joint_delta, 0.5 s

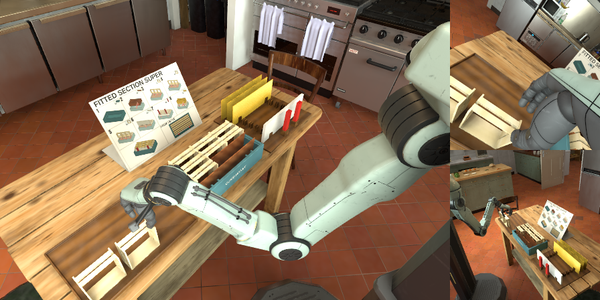R joints -69 18 112 -23 -98 29, 339 502 159, 2 1 -100, 86 51 2, 44, tips 19 24 149, 31 88 150, 8 88 150, -13 49 80. Torso joints 617. Base. Camera -170 447 871, 68 -25 -69, -32 -95 2

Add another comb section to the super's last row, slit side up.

R463516454485518541501t500500500i500500500m500500500r500500499 B500500500
